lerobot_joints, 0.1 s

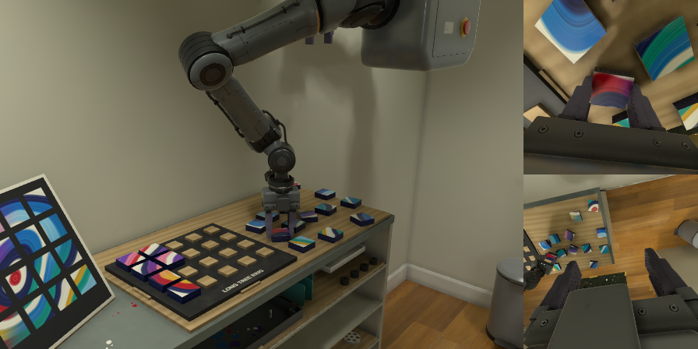R joints 138 33 -116 119 -73 35 172, 407 -157 508, 0 0 -100, 0 -100 0, 94. L joints 60 53 -125 115 -38 -39 -81, 215 259 28, 0 0 -100, -65 -76 0, 49. Torso joints 737. Base. Camera -545 1195 577, 63 -71 -31, -75 -66 1
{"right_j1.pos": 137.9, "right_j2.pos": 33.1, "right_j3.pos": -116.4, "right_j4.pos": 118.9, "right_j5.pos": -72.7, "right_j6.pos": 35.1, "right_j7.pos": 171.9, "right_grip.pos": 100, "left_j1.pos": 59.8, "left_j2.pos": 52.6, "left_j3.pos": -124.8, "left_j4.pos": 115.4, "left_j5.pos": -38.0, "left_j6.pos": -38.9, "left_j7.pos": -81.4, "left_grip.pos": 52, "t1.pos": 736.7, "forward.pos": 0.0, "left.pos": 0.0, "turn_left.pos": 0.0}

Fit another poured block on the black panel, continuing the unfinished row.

{"right_j1.pos": 137.9, "right_j2.pos": 33.1, "right_j3.pos": -116.4, "right_j4.pos": 118.9, "right_j5.pos": -72.7, "right_j6.pos": 35.1, "right_j7.pos": 171.9, "right_grip.pos": 100, "left_j1.pos": 62.0, "left_j2.pos": 54.9, "left_j3.pos": -123.8, "left_j4.pos": 119.6, "left_j5.pos": -42.0, "left_j6.pos": -39.4, "left_j7.pos": -78.6, "left_grip.pos": 43, "t1.pos": 736.7, "forward.pos": 0.0, "left.pos": 0.1, "turn_left.pos": 0.0}
